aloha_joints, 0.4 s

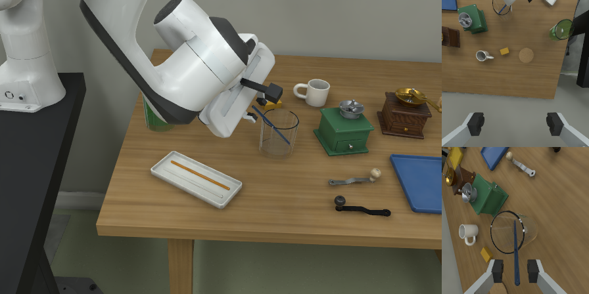R joints 26 22 2 118 -83 13 -25, 612 -16 123, 63 10 -77, -56 -63 -54, 30. L joints 5 -2 4 102 4 76 93, 617 259 405, 6 -7 -100, -99 9 -6, 80. Camera 434 -716 581, 12 78 -62, 99 -12 5
[0.094, -0.037, 0.063, 1.786, 0.066, 1.324, 1.623, 1.00, 0.458, 0.391, 0.038, 2.061, -1.441, 0.223, -0.440, 0.38]

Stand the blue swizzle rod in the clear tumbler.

[0.094, -0.037, 0.063, 1.786, 0.066, 1.324, 1.623, 1.00, 0.436, 0.177, 0.095, 2.224, -1.248, 0.257, -0.614, 0.84]
